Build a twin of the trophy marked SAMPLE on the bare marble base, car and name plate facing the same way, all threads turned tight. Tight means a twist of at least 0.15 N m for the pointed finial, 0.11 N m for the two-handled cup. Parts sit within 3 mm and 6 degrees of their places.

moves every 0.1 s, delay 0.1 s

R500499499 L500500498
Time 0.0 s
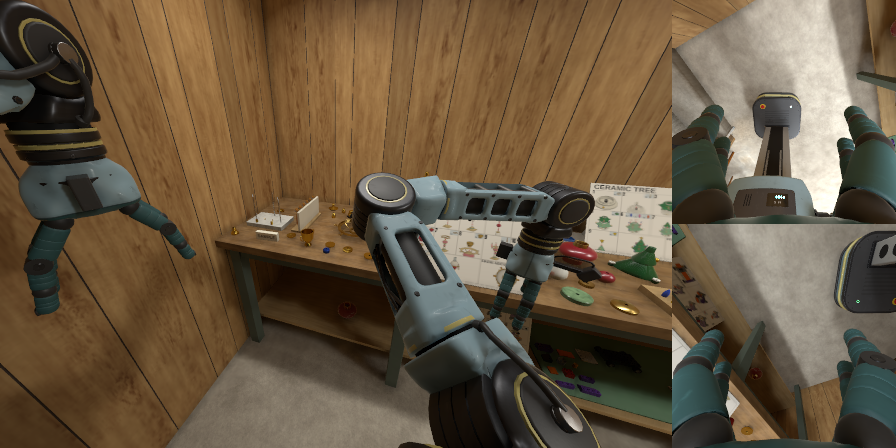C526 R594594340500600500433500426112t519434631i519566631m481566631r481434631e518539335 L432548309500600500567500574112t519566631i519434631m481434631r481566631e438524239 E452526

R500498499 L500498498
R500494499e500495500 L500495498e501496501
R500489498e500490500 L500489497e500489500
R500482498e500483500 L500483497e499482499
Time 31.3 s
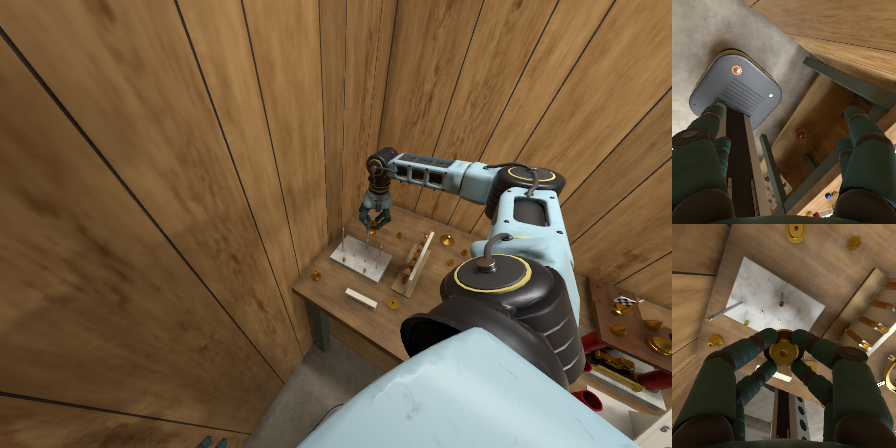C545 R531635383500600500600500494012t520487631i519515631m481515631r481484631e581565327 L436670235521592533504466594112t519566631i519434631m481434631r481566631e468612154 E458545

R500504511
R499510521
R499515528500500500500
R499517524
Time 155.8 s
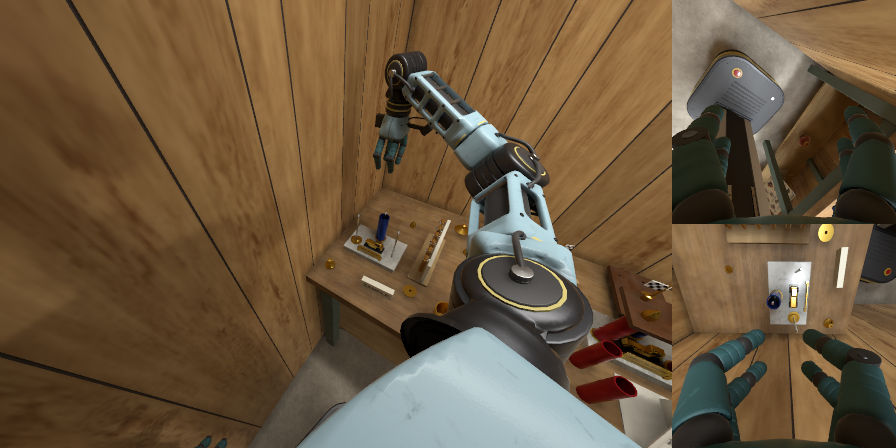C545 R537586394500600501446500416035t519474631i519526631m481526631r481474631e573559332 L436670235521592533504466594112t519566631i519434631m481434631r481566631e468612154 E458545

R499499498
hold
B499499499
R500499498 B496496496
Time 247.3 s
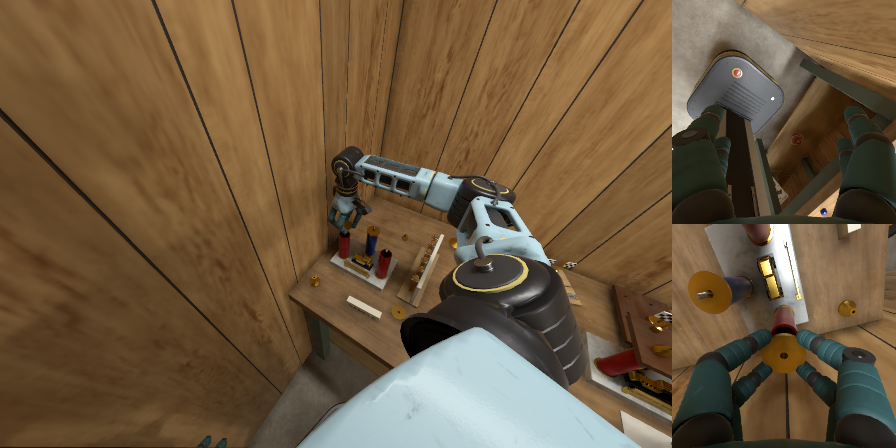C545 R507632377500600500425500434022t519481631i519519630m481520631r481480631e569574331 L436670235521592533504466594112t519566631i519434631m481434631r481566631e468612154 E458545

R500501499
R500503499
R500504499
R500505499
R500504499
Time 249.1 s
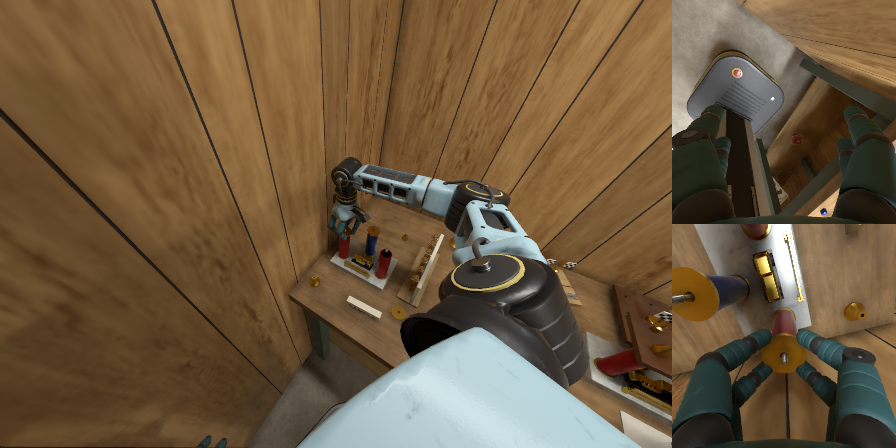C545 R507640377500600500425500434022t519481631i519519630m481520631r481480631e568577331 L436670235521592533504466594112t519566631i519434631m481434631r481566631e468612154 E458545

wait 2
R500501498
R500502498
R500503498
R500504499
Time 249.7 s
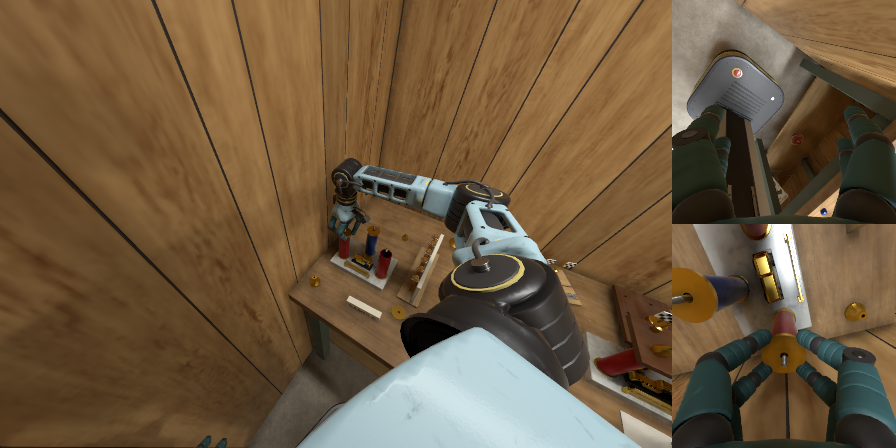C545 R507640377500600500425500434022t519481631i519519630m481520631r481480631e568577331 L436670235521592533504466594112t519566631i519434631m481434631r481566631e468612154 E458545

R500504499
R500504498
Rt499507498i501485495m501486495r501516493
R500499499
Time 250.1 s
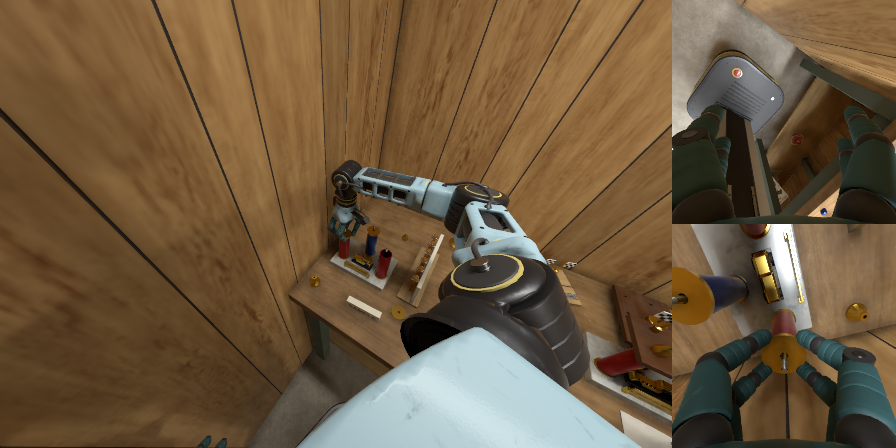C545 R507642377500600500425500434022t519481631i519519630m481520630r481480631e568577331 L436670235521592533504466594112t519566631i519434631m481434631r481566631e468612154 E458545

hold
hold
hold
hold
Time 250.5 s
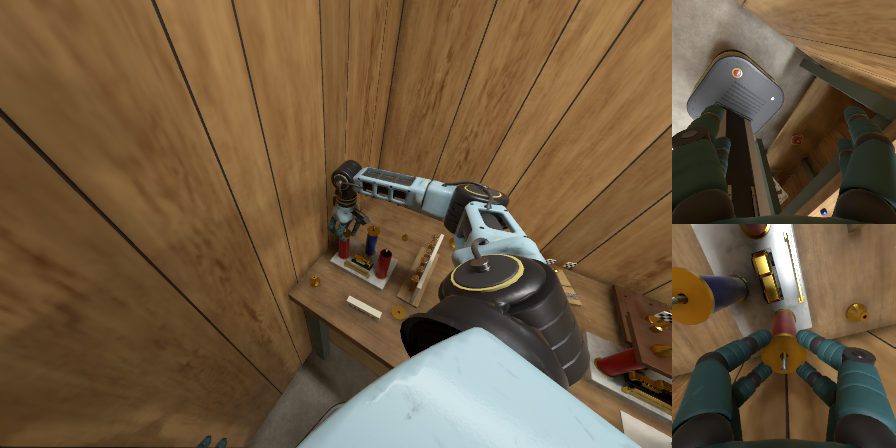C545 R507642377500600500425500434024t519480631i519520630m481521631r481479630e568577331 L436670235521592533504466594112t519566631i519434631m481434631r481566631e468612154 E458545

hold
Rt500506498i501488496m501489496r501513495
Rt500502500i500495499m500496499r500505499
Rt500499500i500501500m500501500r500499500
Rt500497500i500503500m500503500r500497500
Rt500495500i500505500m500505500r500496500
Rt500491500i500508500m500508500r500492500
Rm500506500
Rt500496500r500496500
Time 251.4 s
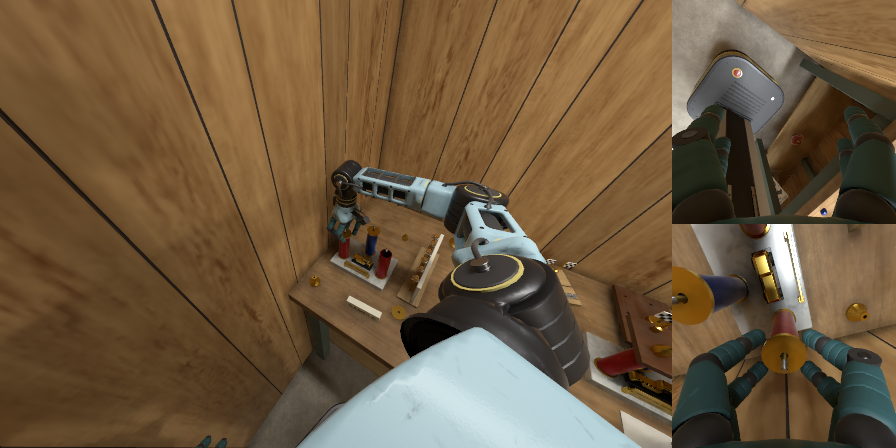C545 R507642377500600500425500434037t519473631i519526631m481527631r481474631e568578331 L436670235521592533504466594112t519566631i519434631m481434631r481566631e468612154 E458545

hold
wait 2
R500494499
R500486498
R501471498
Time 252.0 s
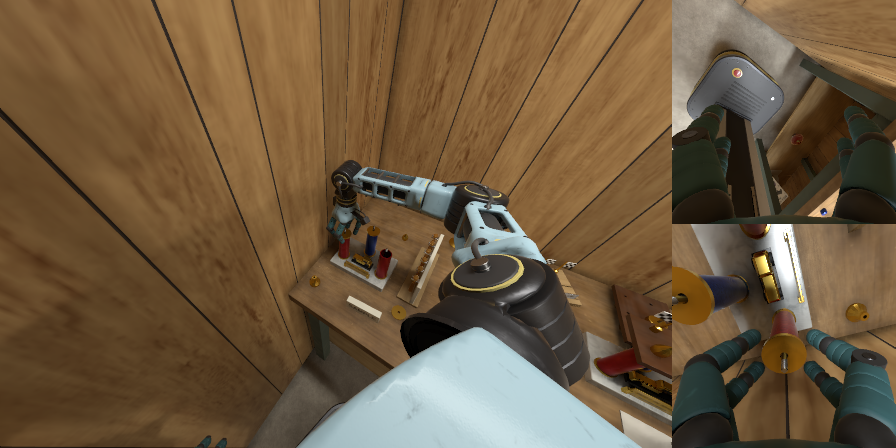C545 R507641377500600500425500434042t519471631i519529631m481529631r481471631e568577331 L436670235521592533504466594112t519566631i519434631m481434631r481566631e468612154 E458545

R501460496500497500500
R503461490500486500500
R505471483500472500500
R507483478500463500500
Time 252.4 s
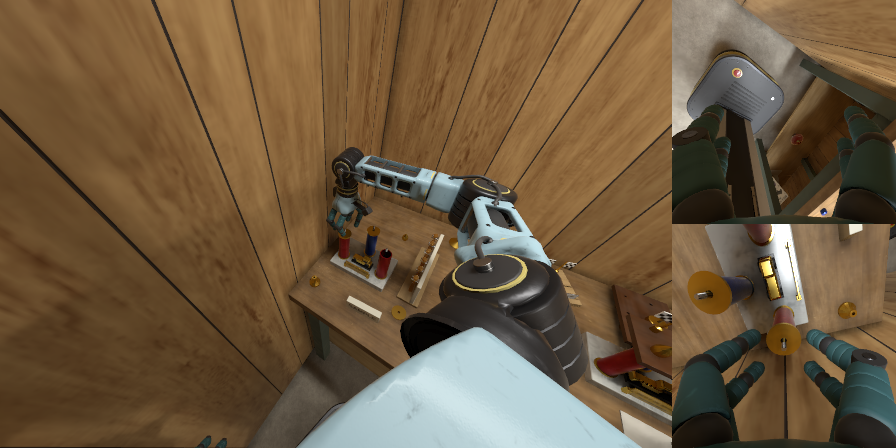C545 R508631376500600500428500431042t519471631i519529631m481529631r481471631e570574331 L436670235521592533504466594112t519566631i519434631m481434631r481566631e468612154 E458545

R507491477500462500500
R506495481500469500500
R504497486499478500500
R503498491499488500500
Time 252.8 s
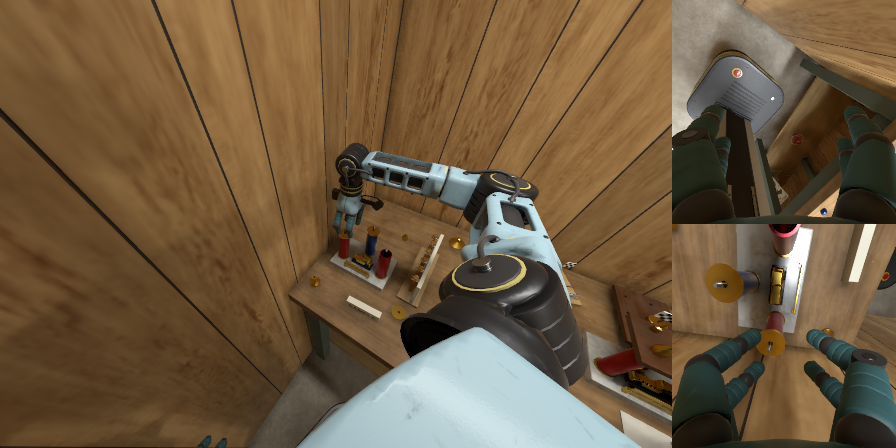C545 R510626369500600501462501408042t519471631i519529631m481529631r481471631e575570329 L436670235521592533504466594112t519566631i519434631m481434631r481566631e468612154 E458545

hold
hold
R500499499
hold
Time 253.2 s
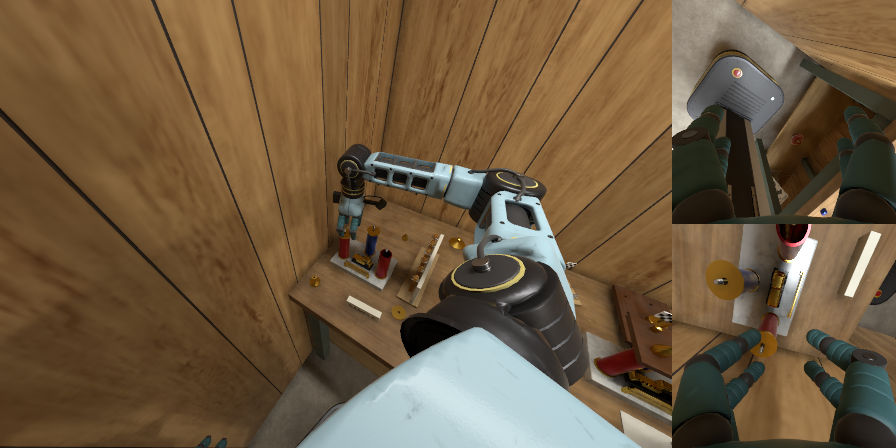C545 R510626367500600500472500404042t519471631i519529631m481529631r481471631e577569329 L436670235521592533504466594112t519566631i519434631m481434631r481566631e468612154 E458545

hold
B497500500
B488499500
B474499500
B459498500
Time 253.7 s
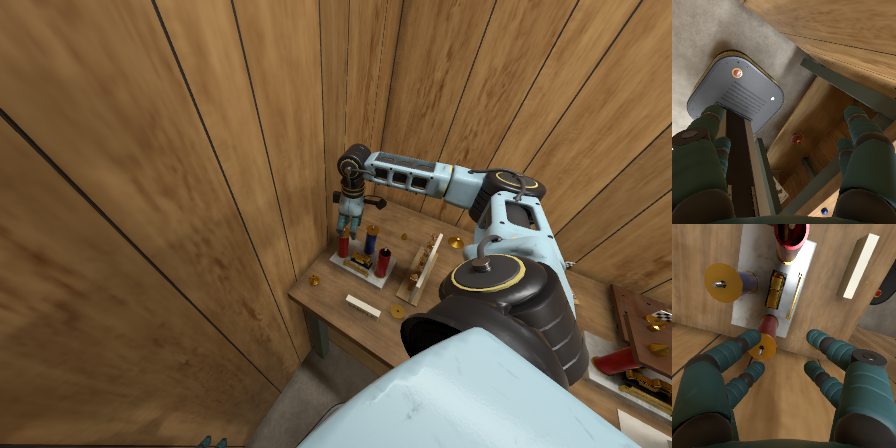C545 R511626367500600499472499404042t519471631i519529631m481529631r481471631e577569328 L437670234521592533504466594112t519566631i519434631m481434631r481566631e469612154 E458545

B448497499
B441497499
B438497499
B439497499
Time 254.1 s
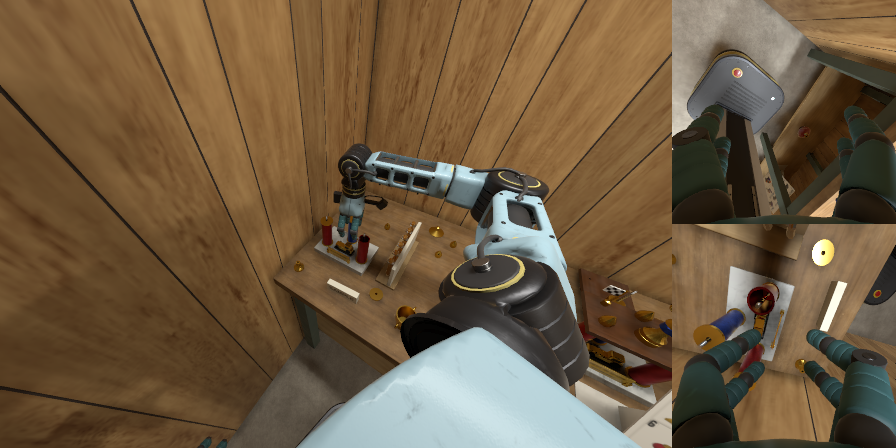C545 R511626367499600500472500404042t519471631i519529631m481529631r481471631e574568331 L436670235520592533504465594112t519566631i519434631m481434631r481566631e466612156 E458545

B445497499
B455497500
B468498500
B483499500
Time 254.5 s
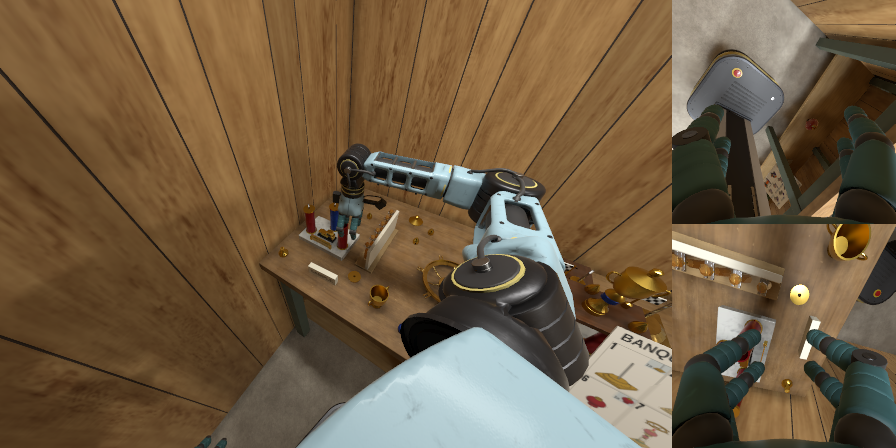C545 R510626368499600500472500404042t519471631i519529631m481529631r481471631e574569331 L436670236520592533504465594112t519566631i519434631m481434631r481566631e466612157 E458545

hold
hold
hold
hold
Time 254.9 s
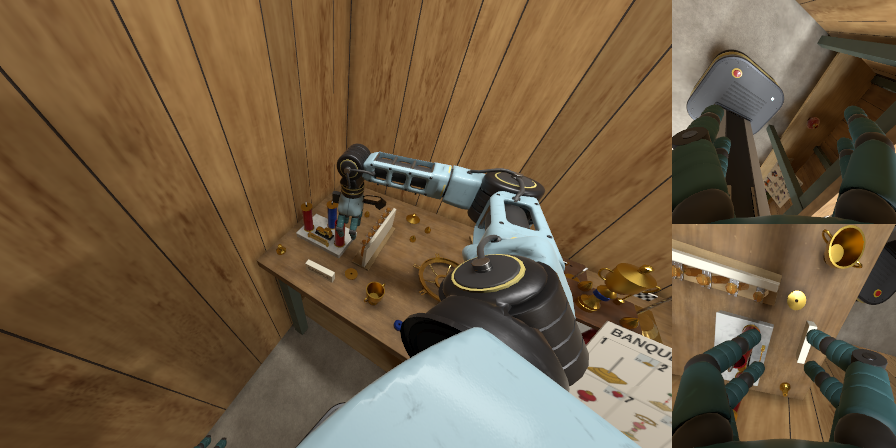C545 R510626367500600500472500404042t519471631i519529631m481529631r481471631e577569328 L436670235521592533504466594112t519566631i519434631m481434631r481566631e469612154 E458545

hold
R502502495500496500500
R502508493500491500500
R503519488500481500500
